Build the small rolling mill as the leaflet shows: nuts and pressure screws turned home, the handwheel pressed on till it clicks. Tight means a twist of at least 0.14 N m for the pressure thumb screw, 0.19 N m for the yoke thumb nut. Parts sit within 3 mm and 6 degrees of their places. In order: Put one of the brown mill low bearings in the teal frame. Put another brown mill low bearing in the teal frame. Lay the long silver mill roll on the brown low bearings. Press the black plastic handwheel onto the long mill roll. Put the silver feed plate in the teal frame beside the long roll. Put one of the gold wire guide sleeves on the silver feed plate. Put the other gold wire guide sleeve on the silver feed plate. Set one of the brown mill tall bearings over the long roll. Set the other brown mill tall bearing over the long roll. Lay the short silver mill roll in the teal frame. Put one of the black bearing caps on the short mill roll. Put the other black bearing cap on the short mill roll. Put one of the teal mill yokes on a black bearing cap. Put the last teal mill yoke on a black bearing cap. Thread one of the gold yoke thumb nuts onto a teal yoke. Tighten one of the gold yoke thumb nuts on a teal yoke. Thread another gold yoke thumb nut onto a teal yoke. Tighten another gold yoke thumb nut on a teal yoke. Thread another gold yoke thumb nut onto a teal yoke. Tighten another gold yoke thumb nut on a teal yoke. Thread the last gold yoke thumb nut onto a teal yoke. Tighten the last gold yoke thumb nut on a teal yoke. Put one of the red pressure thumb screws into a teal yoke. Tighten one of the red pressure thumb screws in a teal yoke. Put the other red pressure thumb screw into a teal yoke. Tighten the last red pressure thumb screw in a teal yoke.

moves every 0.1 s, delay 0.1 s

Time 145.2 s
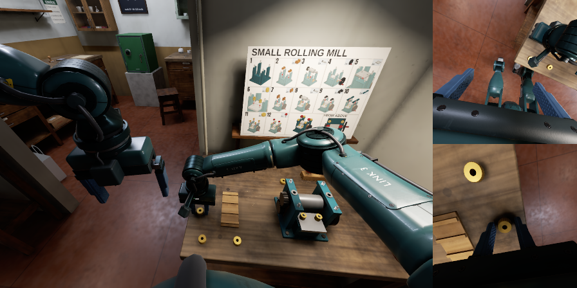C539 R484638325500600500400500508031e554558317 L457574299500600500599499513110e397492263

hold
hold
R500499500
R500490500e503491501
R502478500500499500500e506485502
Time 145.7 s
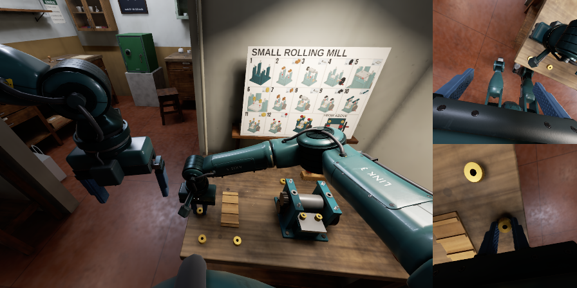C539 R484638325500600500400500508024e554558317 L457574299500600500599499513110e397492263

R510466501500496500500e514478503
R520460502500494500500
R531461503500493500500
R538467503500492500500
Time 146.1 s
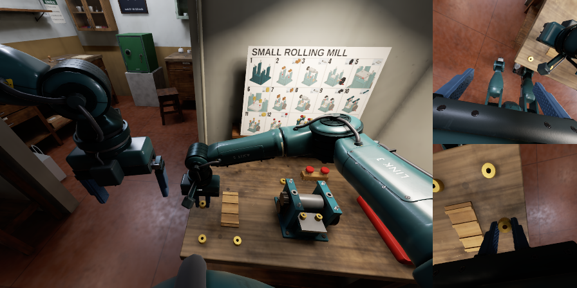C539 R488625325499600500400499503024e560549318 L457574299500600500599499513110e397492263

R543473504499491500500
R545477505499490499500
R547481505500489499500
R548483504500489500500
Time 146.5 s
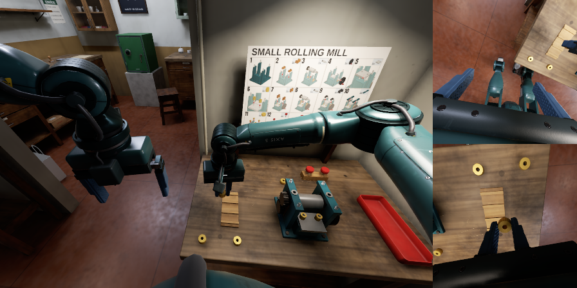C539 R505613327499600500401499490024e578541315 L457573299501600500599499513110e397492263

R549483505500489500500
R549483505500489499500e540489477
R548484505500490499500e537489475
R548484505500491500500
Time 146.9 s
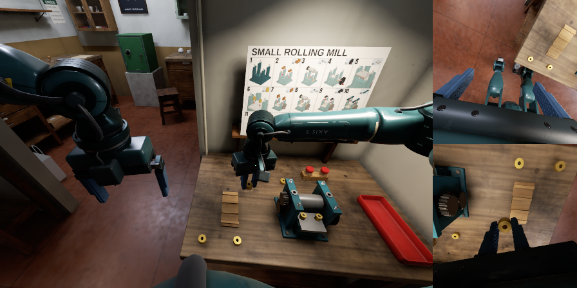C539 R526606329499600500404499474024e596538306 L457574299501600500599499513110e396492263

R549485504499491500500
R548486505500492499500
R544490504500493499500
R536494504500495499500
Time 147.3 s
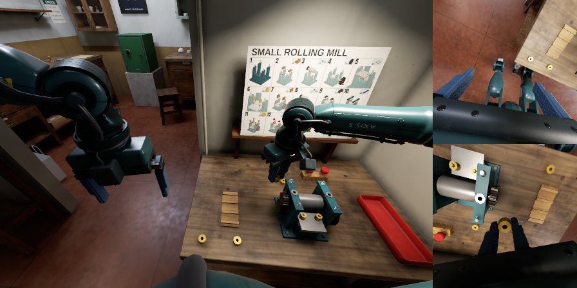C539 R546600332499600500408499461024e611536294 L457574299501600500599499513110e396492263

R523502502
R512508502500499500500
R504507501
hold
